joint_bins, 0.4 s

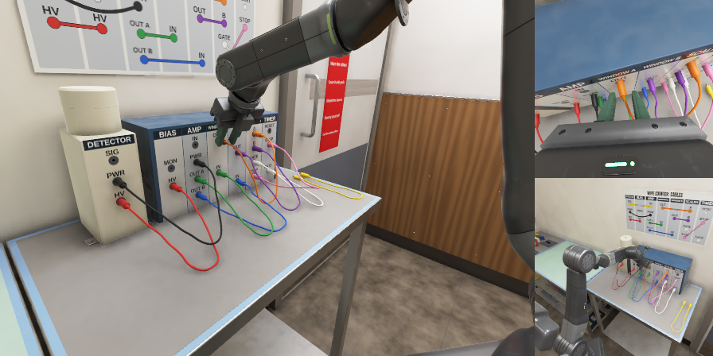R joints 48 33 74 -14 38 22, 427 -553 183, 28 -52 -81, -89 -46 0, 28. Torso joints 394. Base. Camera 449 134 345, -18 -92 -36, -98 18 3

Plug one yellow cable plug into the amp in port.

133 119 127 136 138 115 66 128 128 128 128
